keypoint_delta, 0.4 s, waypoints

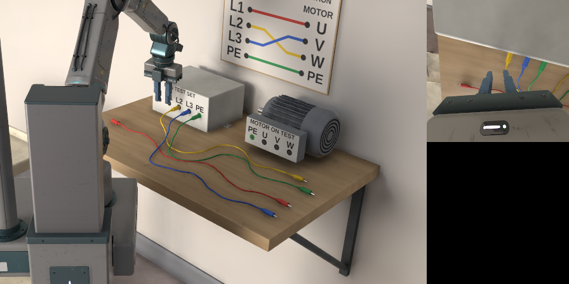R -119 771 1878, 0 100 9, 92 4 -39, 24. Base. Camera 863, 2 44 90, 100 -5 0

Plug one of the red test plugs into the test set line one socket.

R448498485484497495490498532 B500500500
